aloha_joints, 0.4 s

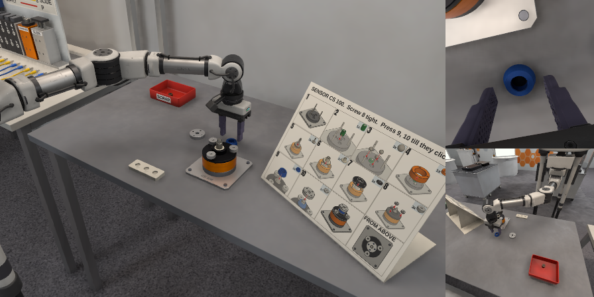R joints 5 91 92 56 -93 -88 -61, 804 -360 37, 0 -1 -100, -1 100 -1, 52. Torso joints 661. Base. Camera -76 -910 693, 69 46 -57, 55 -83 0
[0.079, 1.592, 1.614, 0.974, -1.618, -1.544, -1.065, 0.48, 0.661, 0.000, 0.000, 0.000]

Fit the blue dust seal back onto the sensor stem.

[0.080, 1.573, 1.619, 0.975, -1.604, -1.528, -1.063, 0.48, 0.661, 0.000, 0.000, 0.000]
